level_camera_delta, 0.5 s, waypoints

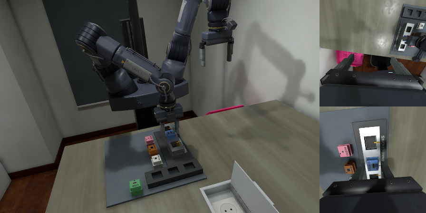R -8 502 727, 0 100 0, 97 0 25, 48. L 211 246 841, 0 100 0, -96 0 -29, 110. Base. Camera 586, -5 46 89, 99 11 0

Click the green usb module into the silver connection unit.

R490478485499504500504 L500500500 B500500500
